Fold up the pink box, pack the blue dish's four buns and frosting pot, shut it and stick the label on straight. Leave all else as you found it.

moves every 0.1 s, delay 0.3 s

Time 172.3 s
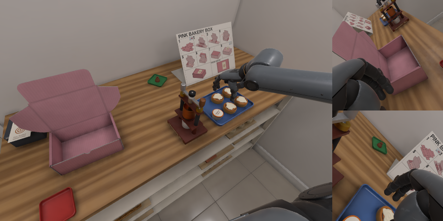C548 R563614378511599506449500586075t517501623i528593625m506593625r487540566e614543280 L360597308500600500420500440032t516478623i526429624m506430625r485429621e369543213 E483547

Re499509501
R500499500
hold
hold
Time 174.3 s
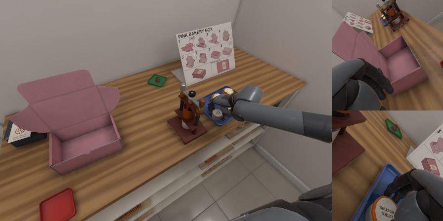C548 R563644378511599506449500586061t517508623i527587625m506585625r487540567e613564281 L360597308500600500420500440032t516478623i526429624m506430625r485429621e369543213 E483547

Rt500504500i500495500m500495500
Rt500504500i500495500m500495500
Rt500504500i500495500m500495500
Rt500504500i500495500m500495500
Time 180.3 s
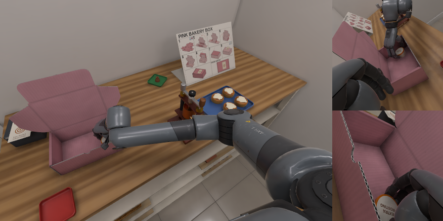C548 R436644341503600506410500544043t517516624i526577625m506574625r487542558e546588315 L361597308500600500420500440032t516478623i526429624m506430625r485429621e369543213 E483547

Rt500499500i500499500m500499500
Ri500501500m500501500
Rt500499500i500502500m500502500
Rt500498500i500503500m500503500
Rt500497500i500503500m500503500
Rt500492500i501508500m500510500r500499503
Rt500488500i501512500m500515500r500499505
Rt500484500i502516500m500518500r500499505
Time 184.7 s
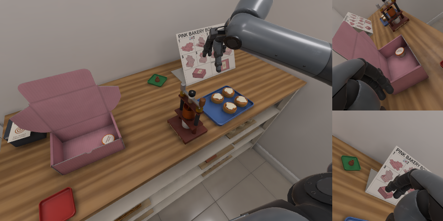C548 R546575384506600504483497598090t517493624i528600625m506600625r487540567e608546292 L360597308500600500420500440032t516478623i526429624m506430625r485429621e369543213 E483547

R532546505499511499500
R530547505499511499500
R530546504499511498500
R529547504499510498500
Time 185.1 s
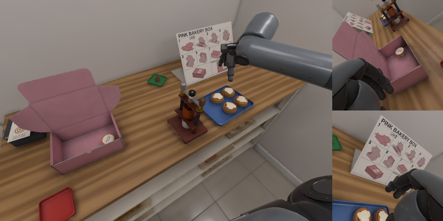C548 R563591387509600502501498600090t517493624i528600625m506600625r487540567e611545287 L360596308500600500420500440032t516478623i526429624m506430625r485429621e369543214 E483547

R526549504499509499500
R521551504500507499500
R513554502500505499500
R505542501
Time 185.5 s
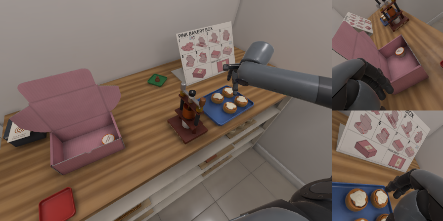C548 R577611389511599498517500599090t517493624i528600625m506600625r487540567e612552286 L360596308500600500420500440032t516478623i526429624m506430625r485429621e369543213 E483547

R501520500
R500503500
R499499499
hold
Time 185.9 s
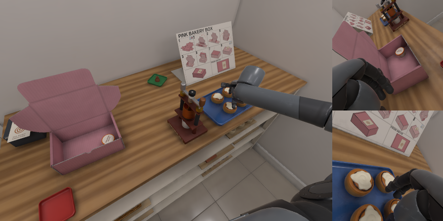C548 R583631389512599496524501597090t517493624i528600625m506600625r487540567e610563287 L360596308500600500420500440032t516478623i526429624m506430625r485429621e369543213 E483547

hold
R501511500i500498500m500498500
R501522499500499500500t500505500i499493500m500493500
R500527498t500509500i499489500m500489500
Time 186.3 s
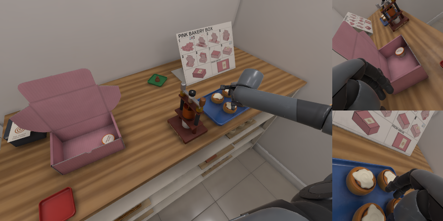C548 R583633390512599497524500597090t517493624i528600625m506600625r487540567e610564287 L360597308500600500420500440032t516478623i526429624m506430625r485429621e369543214 E483547

R500525498500499500500i499490499m500489499
R500516498t499508499i499491499m500490499
Rt499508500i500496500m500495500
Rt500504500i500497500m500497500
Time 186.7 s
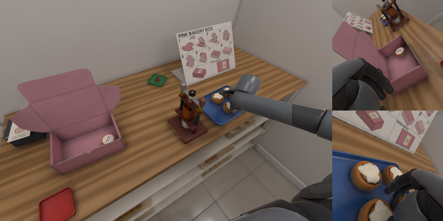C548 R583641389512599497523500597078t517499624i528593625m506593625r487540567e609568287 L360597308500600500420500440032t516478623i526429624m506430625r485429621e369543213 E483547

R500499500t500504500
Rt500502500i500498500m500498500r500500499
Rt500502500i500498500r500500498
Rt500502500i500497500m500498500r500500497
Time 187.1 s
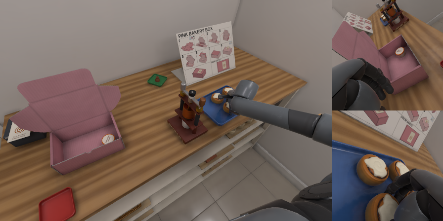C548 R583645389512599497523500597061t517507624i527585625m506584624r487540567e608570287 L360597308500600500420500440032t516478623i526429624m506430625r485429621e369543213 E483547

Rm500498500r500500497
Rt500503500
Ri500498500m500498500
hold
R500498500i500498500
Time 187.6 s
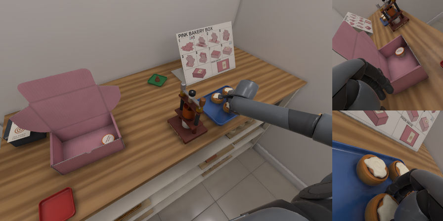C548 R583645389512599497523500597057t517509624i527582624m506582624r487540563e608570287 L360597308500600500420500440032t516478623i526429624m506430625r485429621e369543213 E483547

R500491500t500501500e502491500
R500481500r500500501
R500471500
R499463499
R496456499500498500500r500500501
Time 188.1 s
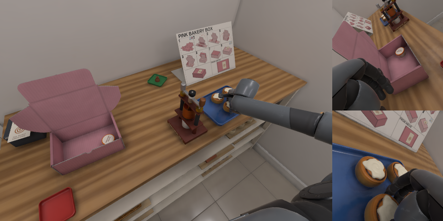C548 R583642389512599497523500597055t517509624i527581625m506581624r487540563e609569287 L360597308500600500420500440032t516478623i526429624m506430625r485429621e369543213 E483547

R493454498500497500500
R486452497501495501500r500500501
R479452496501492501500r500500501
R475452496500490501500
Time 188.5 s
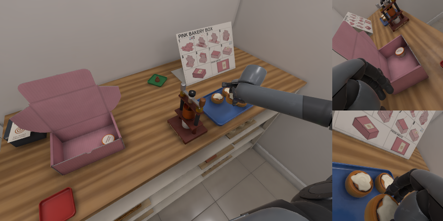C548 R582626389512599497521500598055t517509624i527581625m506581624r487540564e611561286 L360597308500600500420500440032t516478623i526429624m506430625r485429621e369543213 E483547

R473452496500490501500
R473453496501490501500e499479500
R473454495501490501500
R472454495500490502500
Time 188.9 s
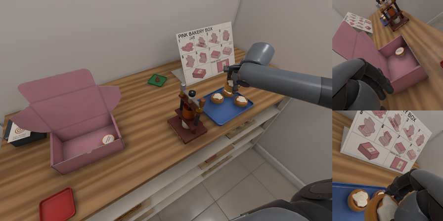C548 R573606388511599500509499600055t517509624i527581625m506581624r487540565e612550285 L360597308500600500420500440032t516478623i526429624m506430625r485429621e369543213 E483547

R470456494500489502500
R465460492501488501500
R461464490501488501500
R456472488500488501500
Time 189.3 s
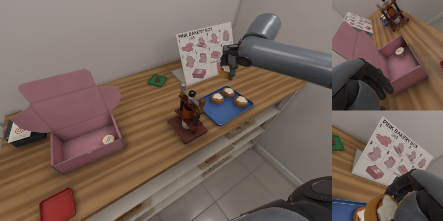C548 R561586386508600502494498600055t517509624i527581625m506581624r487540565e611543286 L360597308500600500420500440032t516478623i526429624m506430625r485429621e369543214 E483547

R453480486500488501500
R451488484500488501500
R450494483500488500500
R449498483500488500500
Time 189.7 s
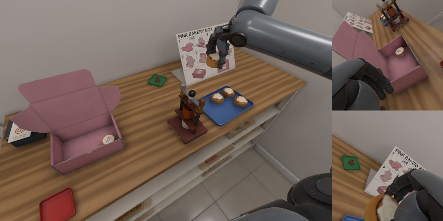C548 R545573382507600505479497598055t517509624i527581625m506581624r487540565e609545291 L360597308500600500420500440032t516478623i526429624m506430625r485429621e369543214 E483547

R449500482500488500500
R449502482500488500500e477509523
R449504482500488501500e476507522
R450507482500488501500
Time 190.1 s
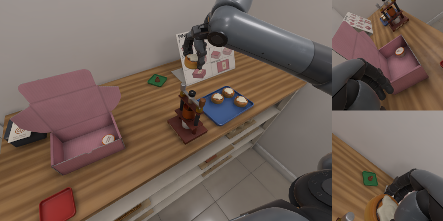C548 R521570375505600506459497591055t517509624i527581625m506581624r487540565e602550301 L360597308500600500420500440032t516478623i526429624m506430625r485429621e369543213 E483547

R451510481500488500500
R451512481500488500500
R452516481500488500500
R454519481500488500500
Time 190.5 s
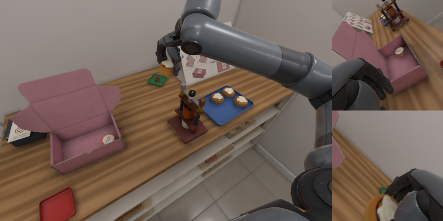C548 R498572367504600507444497583055t517509624i527581625m506581624r487540565e592554311 L361597308500600500420500440032t516478623i526429624m506430625r485429621e369543213 E483547

R455522481500489500500
R456524481500489500500
R457526481500489500500
R458527481500489500500
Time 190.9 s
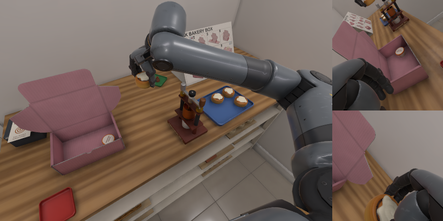C548 R478579360504600507430498571055t517509624i527581625m506581624r487540565e579559318 L361597308500600500420500440032t516478623i526429624m506430625r485429621e369543213 E483547

R458528481500489500500e470511505
R458529481501489500500e470509504
R459529481501489500500
R459529481500489500500
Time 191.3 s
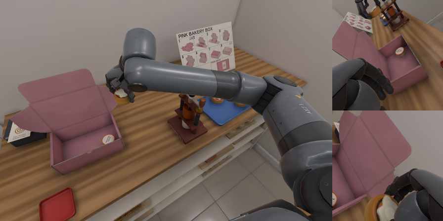C548 R461589353504600508420498560055t517509624i527581625m506581624r487540565e566566322 L361597308500600500420500440032t516478623i526429624m506430625r485429621e369543213 E483547

R459528481500489499500
R458528481500489499500
R460529482500490500500
R467535484500492500500
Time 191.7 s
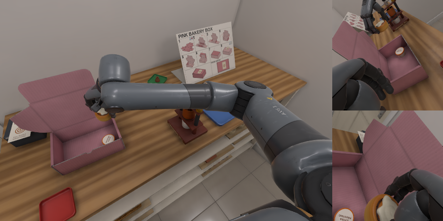C548 R440603344504600509410499544055t517509624i527581625m506581624r487540565e552570323 L361597308500600500420500440032t516478623i526429624m506430625r485429621e369543213 E483547

R477538488501494501500
R489525493501497501500
R498509498500499501500
hold
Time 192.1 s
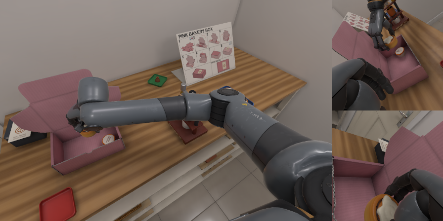C548 R424618336504599509405501531055t517509624i527581625m506581624r487540565e537575322 L361597308500600500420500440032t516478623i526429624m506430625r485429621e369543213 E483547

hold
hold
R500515499
R499530498
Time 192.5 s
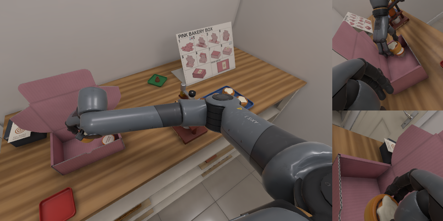C548 R422622335503599510404500530055t517509624i527581625m506581624r487540565e535578320 L360597308500600500420500440032t516478623i526429624m506430625r485429621e369543213 E483547

R499537497e498512494
R500535498e498511494
R500529498
R500523498
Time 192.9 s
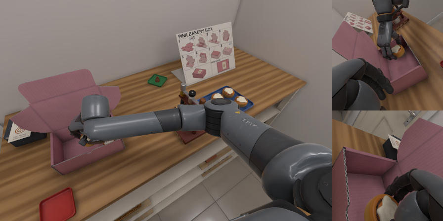C548 R422630335503599510405500530055t517509624i527581625m506581624r487540565e535581319 L361597308500600500420500440032t516478623i526429624m506430625r485429621e369543213 E483547

R501518500
R501515500
R500508500
R500503500
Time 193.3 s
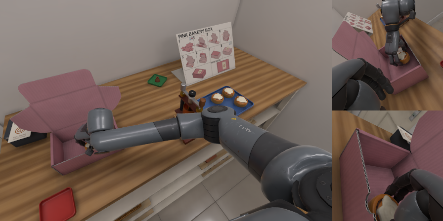C548 R422642334503599510404500530055t517509624i527581625m506581624r487540565e534585316 L361597308500600500420500440032t516478623i526429624m506430625r485429621e369543213 E483547

hold
hold
Rt500500499
Rt500496501i500504501m500504501r500500501
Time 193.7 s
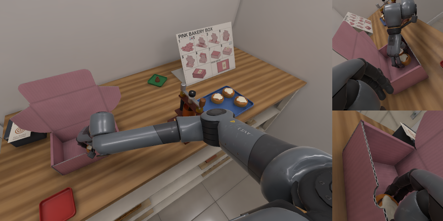C548 R422646334503599510404500530055t517509624i527581625m506581624r487540565e534587315 L361597308500600500420500440032t516478623i526429624m506430625r485429621e369543213 E483547

Rt500489501i501513501m500513501
Rt500486500i502517500m500518500r500500501
Rt500489499i501514499
hold
hold
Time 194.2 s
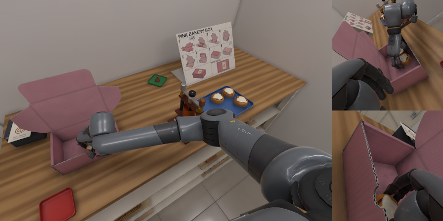C548 R422646334503599510404500530071t517502625i527590626m506590626r487540566e534587315 L361597308500600500420500440032t516478623i526429624m506430625r485429621e369543213 E483547

R500497500
R500490500
R499472502
R498454504
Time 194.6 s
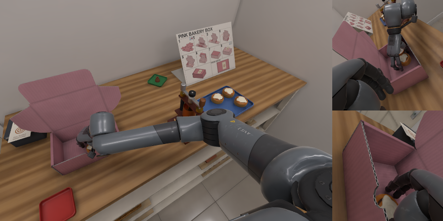C548 R422645334503599510404500530090t517494624i528600625m506600625r487540566e534587315 L361597308500600500420500440032t516478623i526429624m506430625r485429621e369543213 E483547

R499445506
R503446508500502499500
R515454513500505500500e512478512
R529461519500508500500
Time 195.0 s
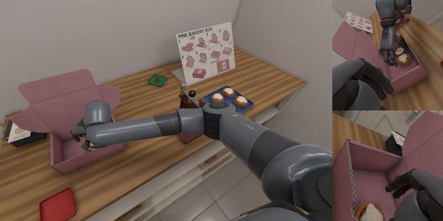C548 R422631335503599510405499530090t517494624i528600625m506600625r487540566e534583317 L361597308500600500420500440032t516478623i526429624m506430625r485429621e369543213 E483547

R537467523499510501500
R540469524499511501500
R540470524500512500500
R539470523500512500500
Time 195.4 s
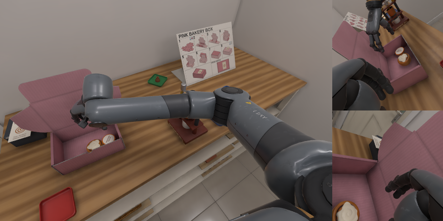C548 R430612342503599510407499538090t517494623i528600625m506600625r487540566e540574322 L361597308500600500420500440032t516478623i526429624m506430625r485429621e369543213 E483547

R539471523500511500500
R540471523499511500500
R540470523499512501500
R540471523500512501500e528484497
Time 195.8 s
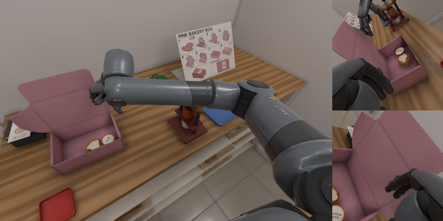C548 R447599352503600509416498554090t517494623i528600625m506600625r487540566e553570324 L360597308500600500420500440032t516478623i526429624m506430625r485429621e369543213 E483547

R541472524500511500500
R542473524500512500500
R543476524500512500500
R544479525500512500500
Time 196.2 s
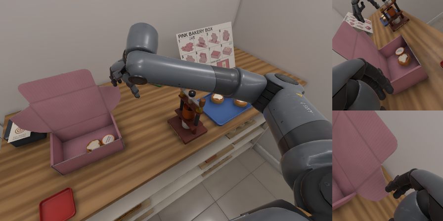C548 R465587362503600508426497567090t517494623i528600625m506600625r487540566e566564322 L360597308500600500420500440032t516478623i526429624m506430625r485429621e369543213 E483547

R545482525500512500500
R546485525500513500500
R547489525500513500500
R548492525500513500500e522489488
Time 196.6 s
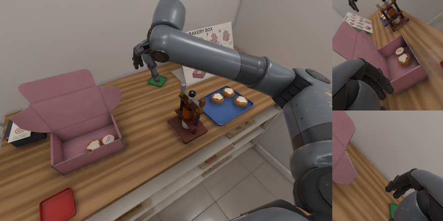C548 R481577371504600507437496578090t517494623i528600625m506600625r487540566e577559319 L361597308500600500420500440032t516478623i526429624m506430625r485429621e369543213 E483547

R549495525500513500500
R549497525500513500500
R549499524500512500500
R548502524500512500500
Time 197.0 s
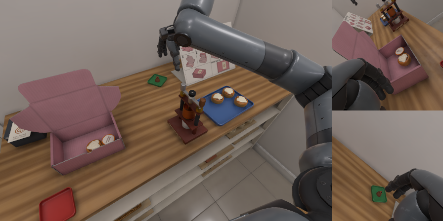C548 R502572381505600506454496589090t517494623i528600625m506600625r487540566e587555314 L360597308500600500420500440032t516478623i526429624m506430625r485429621e369543213 E483547

R548507524500513499500
R548513522500514499500
R545520520500514499500
R543527518499514499500
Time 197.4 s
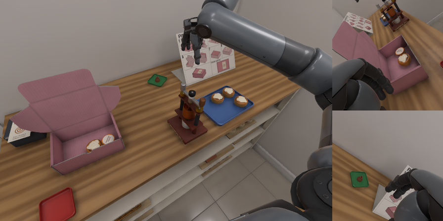C548 R526572393505600505473497596090t517494623i528600625m506600625r487540566e594553309 L360597308500600500420500440032t516478623i526429624m506430625r485429621e369543213 E483547

R538535515499513499500e507503493
R534540512500513498500e506507493
R531544509500512498500e504511495
R528546508499512499500
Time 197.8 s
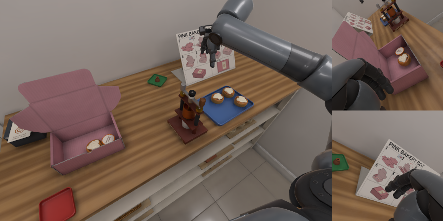C548 R546582400507600502494498600090t517494623i528600625m506600625r487540566e598554305 L360597308500600500420500440032t516478623i526429624m506430625r485429621e369543213 E483547

R528546508499512499500
R527547508499511498500
R525548507499510498500
R522549506500509499500
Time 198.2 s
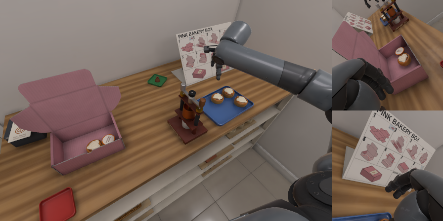C548 R557599404510600500510499600090t517494623i528600625m506600625r487540566e600558302 L360597308500600500420500440032t516478623i526429624m506430625r485429621e369543213 E483547

R514552504500506500500
R507550502500503500500
R502531500
R500510500
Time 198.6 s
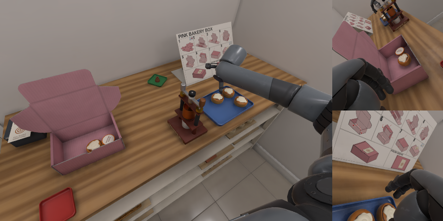C548 R569622407511599497526500597090t517494623i528600625m506600625r487540566e598566302 L360597308500600500420500440032t516478623i526429624m506430625r485429621e369543213 E483547

Re500497502
hold
hold
R501511500t500503500i500497500m500498500
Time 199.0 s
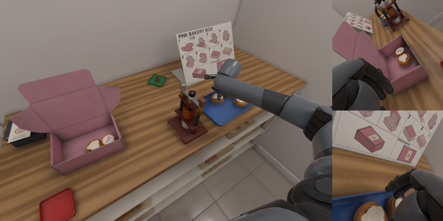C548 R570634407511599496528500596090t517494623i528600625m506600625r487540566e596572302 L360597308500600500420500440032t516478623i526429624m506430625r485429621e369543213 E483547

R502522501t500509500i499491500m500492500
R501528501t500512500i499488500m500488500
R501525501t500511500i499489500m500488500
R501516500t500502500i500499500m500499500
